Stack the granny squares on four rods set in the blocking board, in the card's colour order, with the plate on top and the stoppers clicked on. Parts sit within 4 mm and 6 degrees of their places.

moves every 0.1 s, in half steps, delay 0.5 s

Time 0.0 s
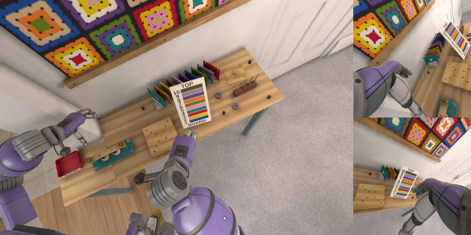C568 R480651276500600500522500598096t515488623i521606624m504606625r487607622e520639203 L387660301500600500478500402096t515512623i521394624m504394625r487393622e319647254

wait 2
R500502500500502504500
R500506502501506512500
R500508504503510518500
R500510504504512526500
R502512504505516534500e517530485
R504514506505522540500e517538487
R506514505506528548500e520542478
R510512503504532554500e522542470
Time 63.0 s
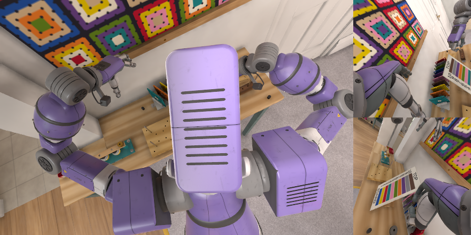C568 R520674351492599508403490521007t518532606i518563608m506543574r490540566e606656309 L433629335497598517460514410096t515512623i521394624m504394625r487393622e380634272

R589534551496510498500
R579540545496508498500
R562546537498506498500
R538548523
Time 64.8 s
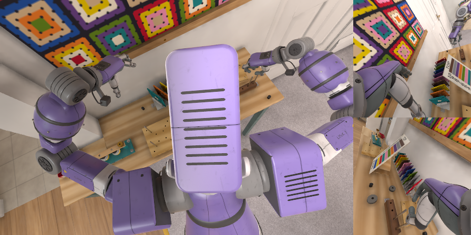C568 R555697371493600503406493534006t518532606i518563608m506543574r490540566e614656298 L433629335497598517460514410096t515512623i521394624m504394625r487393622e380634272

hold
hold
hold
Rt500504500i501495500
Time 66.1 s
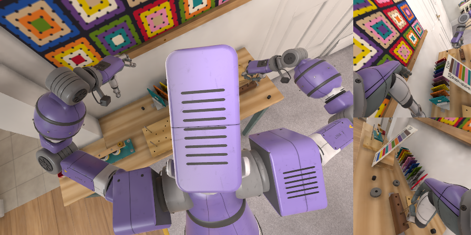C568 R555707371493600503406493534000t518536606i519555608m506543574r490540566e614658297 L433629335497598517460514410096t515512623i521394624m504394625r487393622e380635273

R500490500m500500497r500500497
R500474500t501507497i501493497m500500497r500500497
R500454500m500500497
R498438500m500500497r500500497
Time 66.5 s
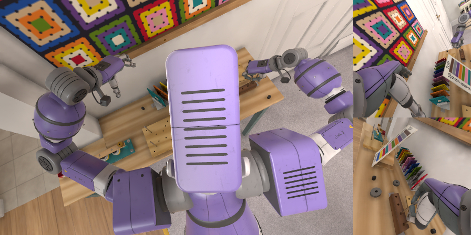C568 R555707371493600503406493534000t518536605i519553607m506543572r490540564e614658297 L433629335497598517460514410096t515512623i521394624m504394625r487393622e380635273

R488438490500498500500m500500497r500501497
R468452474500492500500
R449468455498488498500m500500497r500501498
R431482441498484498500
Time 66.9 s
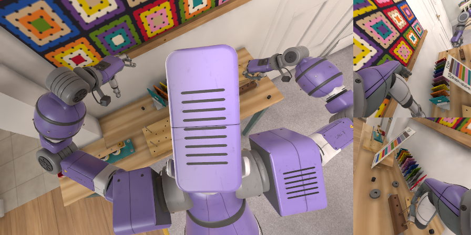C568 R555701371493600503406493534000t518537606i519553608m506543569r490540561e614656298 L433629335497598517460514410096t515512623i521394624m504394625r487393622e380635273

R421490433498482500500m500501498r500501498
R417494431498480502500
R421496433498480500500
R421496433498480500500
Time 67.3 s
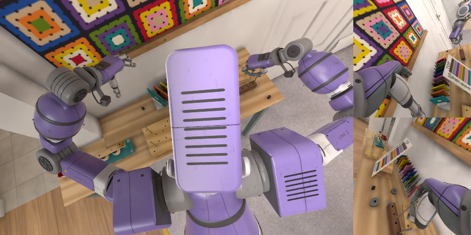C568 R549691365494600503405493529000t518537606i519553608m506543566r490541558e615653298 L433629335496598517460514410096t515512623i521394624m504394625r487393622e380635273

R425496437498482500500e476520526
R431498441498484500500
R443498453500486500500
R456500465500490502500
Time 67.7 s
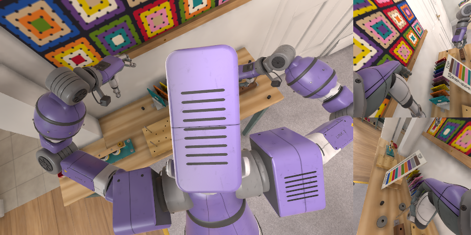C568 R532689351494600501401494516000t518537606i519553608m506544564r490542556e612656301 L433629335496598517460514410096t515512623i521394624m504394625r487393622e380635273

R464498476498492502500
R468500478498492500500
R464500476500492500500
R454500471500490500500
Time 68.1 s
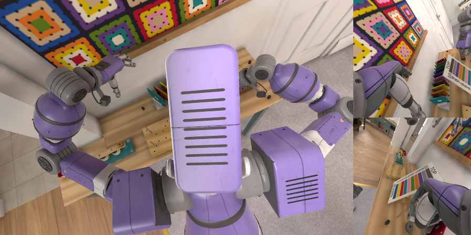C568 R518689339495600500400495504000t518537606i519553608m506544564r490542556e607661306 L433629335496598517460514410096t515512623i521394624m504394625r487393622e380634272

R450502469500490500500
R458502475500492500500
R454502475500490502500
R442504469500488502500
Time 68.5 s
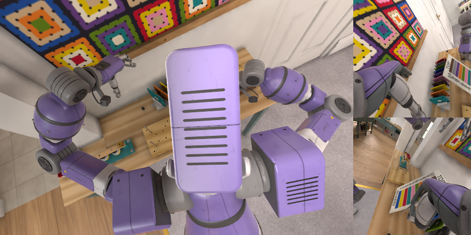C568 R510689333495600499400495498000t518537606i519553608m506544564r490542556e602665310 L433629335496598517460514410096t515512623i521394624m504394625r487393622e380634272

R425506461500486502500
R413506455500484500500
R405506453502482500500
R405506453502480502500
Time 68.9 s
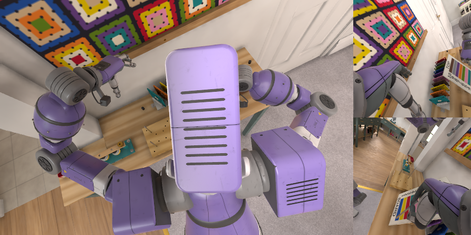C568 R499689327494600499401494490000t518537606i519553608m506544564r490542556e593669316 L433629335496598517460514410096t515512623i521394624m504394625r487393622e380634272

R407508451500480502500
R407510453500482502500
R409514455502484502500
R423522459502486502500
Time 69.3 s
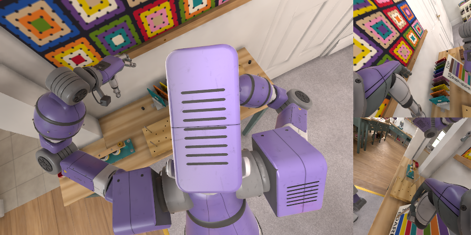C568 R483690318494600498402494479000t518537606i519553608m506544564r490542556e575675323 L433629335496598517460514410096t515512623i521394624m504394625r487393622e380634272

R442530469500488502500
R470536484
R490530496500498502500
hold
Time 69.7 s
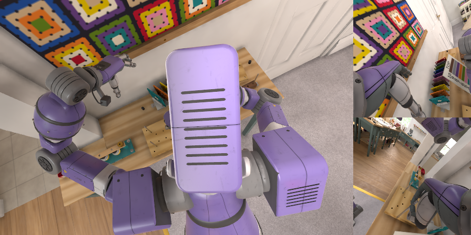C568 R463693308494600498406494466000t518537606i519553608m506544564r490542556e553678327 L433629335496598517460514410096t515512623i521394624m504394625r487393622e380634272

hold
R500500500
hold
hold
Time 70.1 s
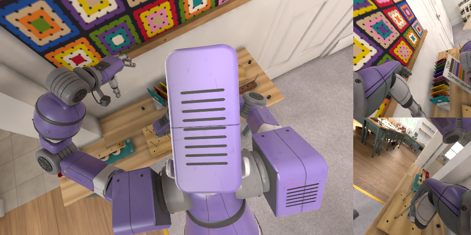C568 R455699304494600498408493461000t518537606i519553608m506544564r490542556e546681325 L433629335496598517460514410096t515512623i521394624m504394625r487393622e380634272

R500500500
R498502498
R498504498
R498504498
R500504500
R500506500
R500506500
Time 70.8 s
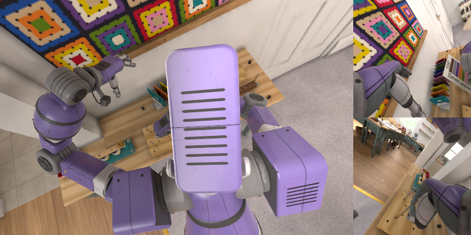C568 R455700304493600498408493461000t518537606i519553608m506544564r490542556e547682325 L433629335497598517460514410096t515512623i521394624m504394625r487393622e380634272

R500506500
R500506500
R500506500
R500506500
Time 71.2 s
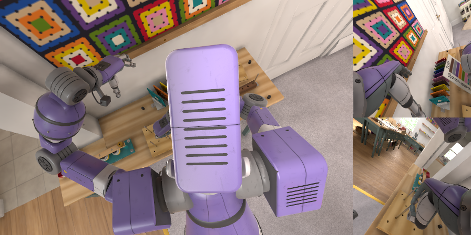C568 R454701304493600498408493461000t518537606i519553608m506544564r490542556e547682324 L433629335497598517460514410096t515512623i521394624m504394625r487393622e380634272

R500508500
R500508500
R500508500
hold
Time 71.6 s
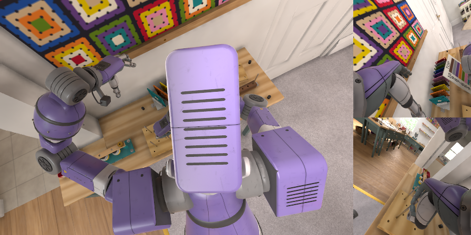C568 R454702304493600498408493461000t518537606i519553608m506544564r490542556e547683324 L433629335497598517460514410096t515512623i521394624m504394625r487393622e380634272

hold
hold
hold
hold
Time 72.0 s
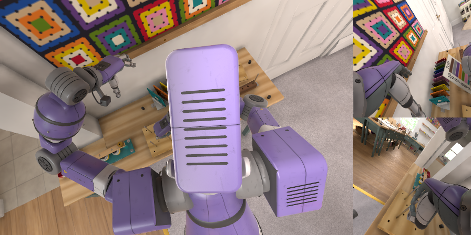C568 R454703304493600498408493461000t518537605i519553608m506544564r490542556e547683324 L433629335497598517460514410096t515512623i521394624m504394625r487393622e380634272

R502508502t502511494i502490494r500501500
R502514502t502514492i503487492
R502518502t502515492i503487491m500501499
R502520500i503486491
R502520500
R504518500
R502514500
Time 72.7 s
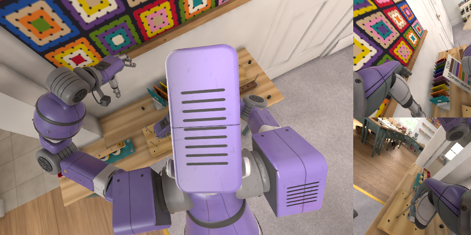C568 R454704304493600498408493461000t518537605i519553608m506544564r490543556e547684323 L433629335497598517460514410096t515512623i521394624m504394625r487393622e380634272

R502510500
hold
hold
hold
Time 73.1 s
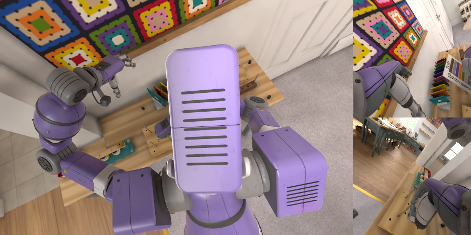C568 R454706304493600498408493461000t518537605i519553608m506545563r490543556e548685322 L433629335497598517460514410096t515512623i521394624m504394625r487393622e380634272

R500500500500500500500
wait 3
R500500500
hold
hold
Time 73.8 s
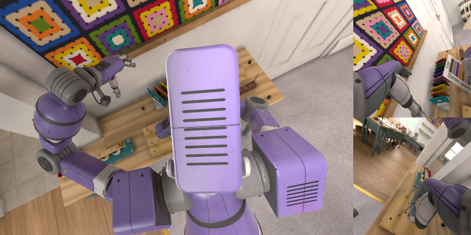C568 R455707304493600498408492461000t518537605i519553608m506545563r490543556e549685322 L433629335497598517460514410096t515512623i521394624m504394625r487393622e380634272

hold
Rt501511494i502490493
Rt501503498i501497498
Rt500499500i500501500
Rt500498500
Rt500498500i499502500
Rt500497500i499502500
Rt500494501i499508500m500499502r500499502
Rm500499505r500499505
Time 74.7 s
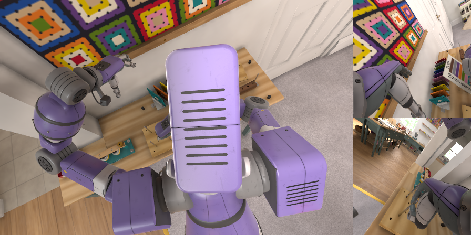C568 R455706304493600498408492461000t518537605i519554608m506545563r490543556e549685322 L433629335497598517460514410096t515512623i521394624m504394625r487393622e380634272

Rt500498501m500500506r500499505
Rt500501500m500500506r500499505
Rm500500506r500499505
Rm500499505r500499504
Rr500499503
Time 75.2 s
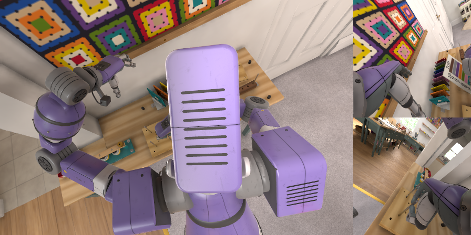C568 R455707304493600498408493461007t518530606i518561608m506544565r490542558e549685322 L433629335497598517460514410096t515512623i521394624m504394625r487393622e380634272

hold
hold
R500488500
R502474500500500498500
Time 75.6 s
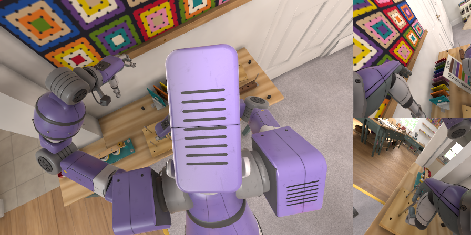C568 R455707304493600498408493461007t518531606i518563608m506544572r490541564e549685322 L433629335497598517460514410096t515512623i521394624m504394625r487393622e380634272

R502454502
R508442504500502500500
R530446516500510500500
R558458531500518500500
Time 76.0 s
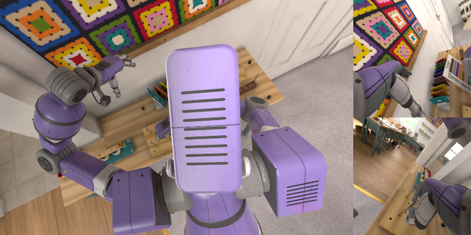C568 R455706304493600498408493461007t518531606i518563608m506544574r490540566e548684323 L433629335497598517460514410096t515512623i521394624m504394625r487393622e380634272

R577472543500524500500
R587484547500528500500
R591488549500530500500
R591490549500530500500
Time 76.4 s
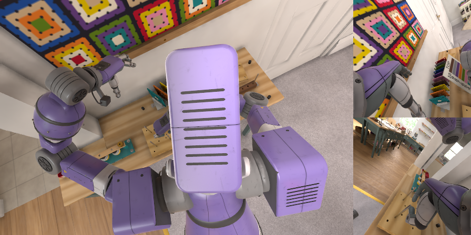C568 R457695306493600498407493464007t518531606i518563608m506544574r490540566e549680326 L433629335497598517460514410096t515512623i521394624m504394625r487393622e380634272

R591490549500528500500
R593490551500530500500
R593490551500530500500
R591492551500528500500
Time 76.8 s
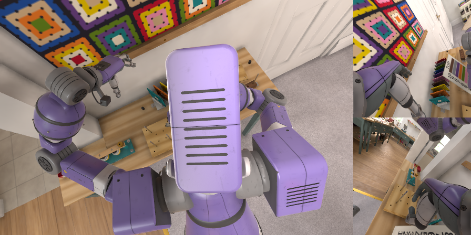C568 R475690315492600500402492483007t518531606i518563608m506544574r490540566e568677325 L433629335497598517460514410096t515512623i521394624m504394625r487393622e380634272

R589494553500528500500
R591494555500530498500
R587494557500530498500
R585496559500530500500
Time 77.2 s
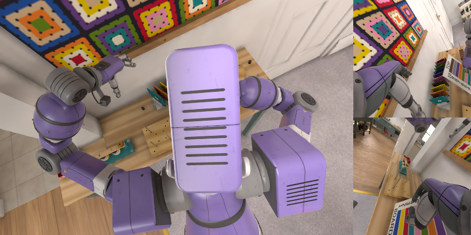C568 R495688326492600502400492505007t518531606i518563608m506544574r490540566e590672316 L433629335497598517460514410096t515512623i521394624m504394625r487393622e380634272

R585498563500532500500
R583498563500532498500
R583498565498530498500
R583498565500530500500
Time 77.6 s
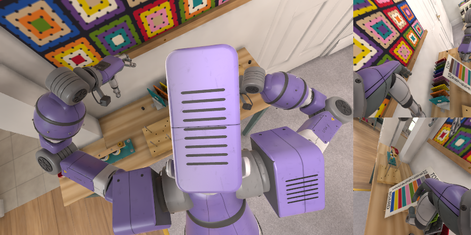C568 R517687339493600504404492529007t518531606i518563608m506544574r490540566e607662305 L433629335497598517460514410096t515512623i521394624m504394625r487393622e380634272

R583500563500530500500
R583500563500530498500
R583500563500530498500
R583504563500532500500
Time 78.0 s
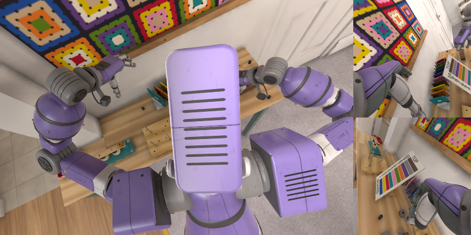C568 R535686353494600504413493550007t518531606i518563608m506544574r490540566e616652296 L433629335497598517460514410096t515512623i521394624m504394625r487393622e380634272

R571514553500526500500
R555524541500520498500
R530534522500512498500
R512536508
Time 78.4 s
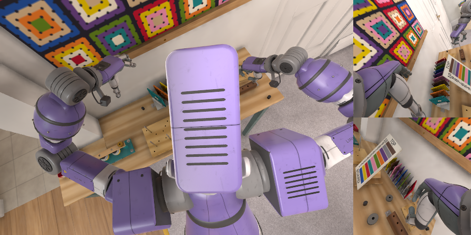C568 R550686365495600505425493565007t518531606i518563608m506544574r490540566e619645292 L433629335497598517460514410096t515512623i521394624m504394625r487393622e380634272

R502524500
R500508500
hold
hold
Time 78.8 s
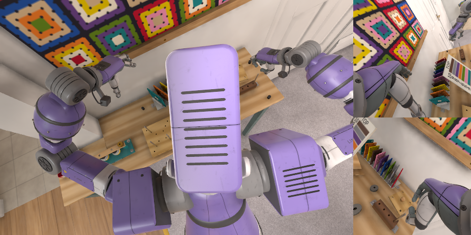C568 R562692374496600505436493576007t518531606i518563608m506544574r490540566e620645291 L433629335497598517460514410096t515512623i521394624m504394625r487393622e380634272

hold
R500516498
R502534498
R502544498
R500544498
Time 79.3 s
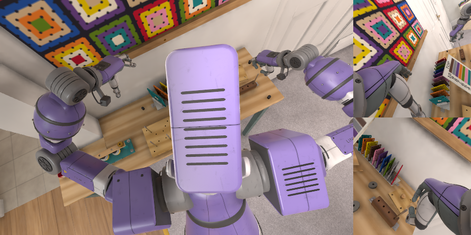C568 R563694374496600505436493576007t518531606i518563608m506544574r490540566e620646291 L433629335497598517460514410096t515512623i521394624m504394625r487393622e380634272

R500540500
R500534500
R500520500
hold
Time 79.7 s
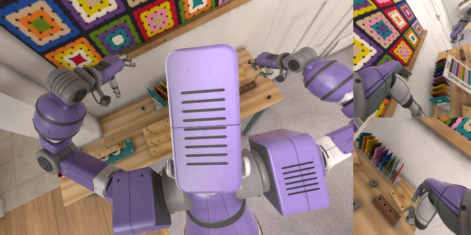C568 R563701374496600505436493576007t518531606i518563608m506544574r490540566e619647291 L433629335497598517460514410096t515512623i521394624m504394625r487393622e380634272

hold
hold
Rt500505500i501494499
hold
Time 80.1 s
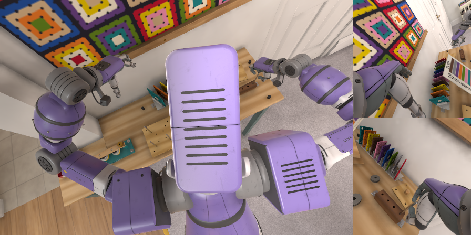C568 R563706374496600505436493576007t518531606i518563608m506544574r490540566e619650291 L433629335497598517460514410096t515512623i521394624m504394625r487393622e380634272

Ri500495500
Ri500495500
Ri500495500
Rt500501500i501495500
Rt500499499i500499499
Rt501503497i501497497m500500498r500500498
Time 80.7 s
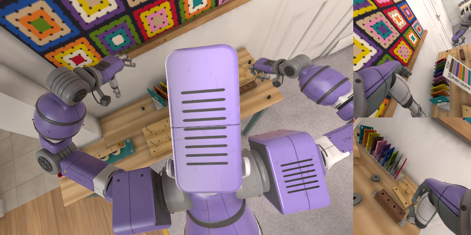C568 R563706374496600505436493576000t518536606i519557608m506544574r490540566e619650291 L433629335497598517460514410096t515512623i521394624m504394625r487393622e380634272

Rt501506496i501495496m500500497r500500497
Rm500500497
R500490500t500507497i501494497m500500497r500500497
R500474500m500500497r500500497
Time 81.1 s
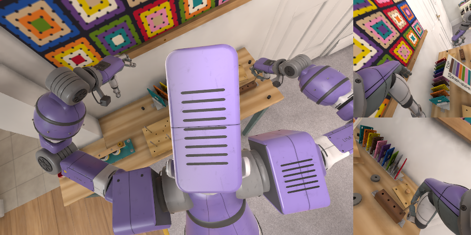C568 R563706374496600506436493576000t518536607i519554609m506544574r490540566e619650291 L433629335497598517460514410096t515512623i521394624m504394625r487393622e380634272

R500452500m500500497
R498436498i501493497m500500497r500500497
R484432490500498500500m500500497
R464444476498494500500t501507497m500500497r500501497
